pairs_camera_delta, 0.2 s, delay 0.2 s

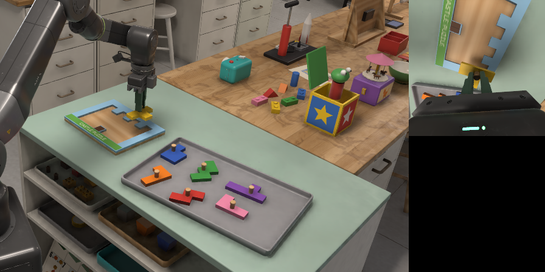R -205 -97 1681, -11 85 52, 31 -47 83, 14. Base. Camera 919, 11 -85 -52

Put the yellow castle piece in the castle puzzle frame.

position x=-45 y=+4 z=+44 rotation rx=+0.1 ry=+0.6 rz=+0.8 grip=-14 | base forward=+0 left=+0 turn_left=+0.0
